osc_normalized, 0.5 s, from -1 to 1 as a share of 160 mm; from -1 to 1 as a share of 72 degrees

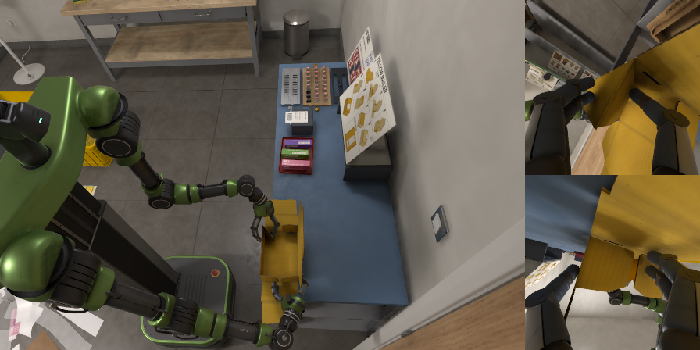R 589 -63 842, -17 86 -47, -89 -34 -31, 94, tips 0 -56 145, 12 55 146, -12 55 147. L 494 122 838, 6 -80 -60, 86 35 -38, 48, tips 0 33 145, 12 -33 147, -12 -33 147. Base. Camera 620 -424 2155, -10 54 -83, 100 4 -9

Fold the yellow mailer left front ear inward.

[0.000, 0.000, 0.000, 0.000, 0.000, 0.000, -0.51, 0.000, 0.000, 0.000, 0.000, 0.001, 0.008, 0.000, 0.000, 0.000, -0.050, 0.285, 0.042, -0.001, -0.056, 0.074, 0.24, 0.000, 0.009, 0.000, 0.000, 0.000, 0.000, 0.000, 0.001, -0.006, 0.000, 0.000, 0.000]
